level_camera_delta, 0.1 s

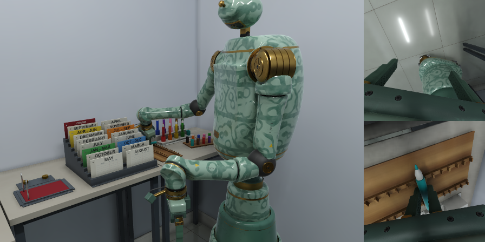R -203 493 1540, 0 92 39, -62 -31 72, 15. L -23 547 793, 0 100 0, -18 0 98, 110. Base. Camera 1321, 0 23 97, 100 1 0

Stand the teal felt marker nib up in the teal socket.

R509478500495503510485 L500500500 B500500500
